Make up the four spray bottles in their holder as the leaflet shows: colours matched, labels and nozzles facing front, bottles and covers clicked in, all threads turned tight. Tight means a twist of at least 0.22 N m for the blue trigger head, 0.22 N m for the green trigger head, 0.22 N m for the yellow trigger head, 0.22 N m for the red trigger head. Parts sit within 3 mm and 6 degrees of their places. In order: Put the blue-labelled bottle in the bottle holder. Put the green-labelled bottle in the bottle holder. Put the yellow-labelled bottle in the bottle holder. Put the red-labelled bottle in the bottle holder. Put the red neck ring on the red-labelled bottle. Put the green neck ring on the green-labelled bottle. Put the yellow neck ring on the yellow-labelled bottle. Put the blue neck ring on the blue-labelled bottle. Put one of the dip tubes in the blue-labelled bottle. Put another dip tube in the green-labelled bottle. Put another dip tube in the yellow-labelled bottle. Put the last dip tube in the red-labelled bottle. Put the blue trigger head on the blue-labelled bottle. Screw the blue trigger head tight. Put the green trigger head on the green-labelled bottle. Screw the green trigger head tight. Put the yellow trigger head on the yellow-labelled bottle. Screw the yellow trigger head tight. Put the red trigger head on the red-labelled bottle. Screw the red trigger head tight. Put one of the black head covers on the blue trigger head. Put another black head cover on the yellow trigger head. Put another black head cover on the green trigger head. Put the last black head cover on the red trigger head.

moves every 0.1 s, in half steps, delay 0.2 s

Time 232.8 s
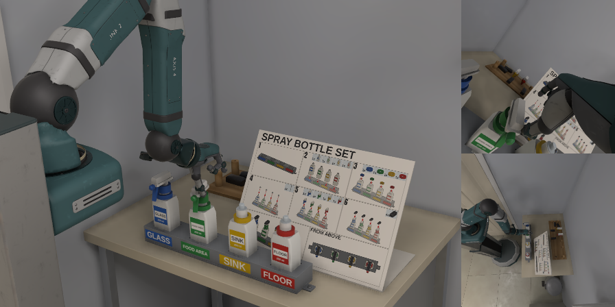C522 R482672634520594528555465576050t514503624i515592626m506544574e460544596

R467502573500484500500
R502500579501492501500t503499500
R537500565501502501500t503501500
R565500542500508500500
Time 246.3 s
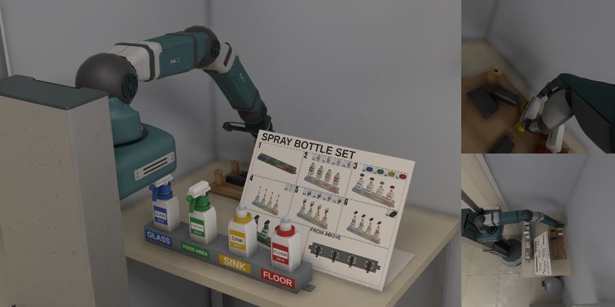C522 R520704731502600499543500590034t516513624i515579625m506544571e479594645

R496502499495462470500
R496502499496462469500
R496502499498464468500
R499502499499468469500
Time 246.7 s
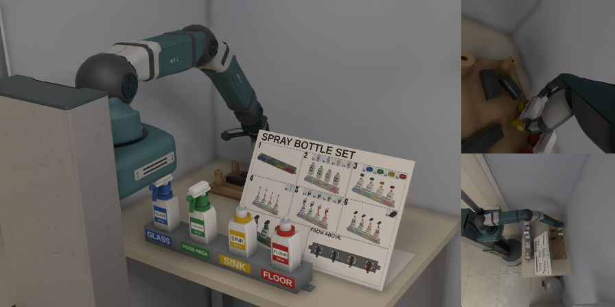C522 R520705731524597497516500599034t515512624i515579625m506544569e478593646

R499502499499480480500
hold
hold
R501500499500500500500
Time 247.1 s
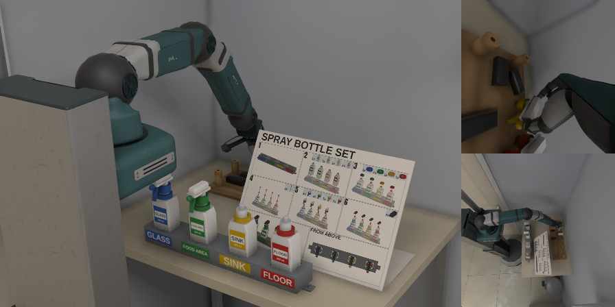C522 R520705731543590503493500600034t515512624i515579625m506544569e477592646

hold
Rt500506500i501494500
Rt500510499i501490499m500500498
R500498500t500511499i501489499m500500497
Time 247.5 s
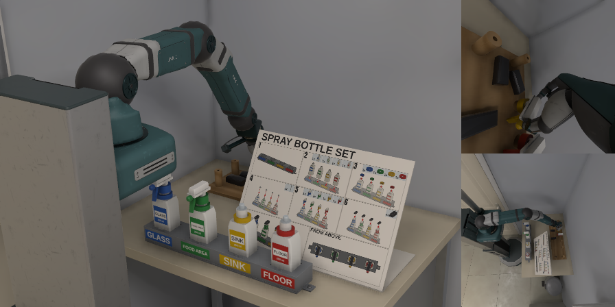C522 R520705731543590503493500600034t515513624i515579625m506544569e477591646

R500482500t500512499i501489499
R500464500m500500497
R500454500i501489499
R498452496m500501498
R493454487
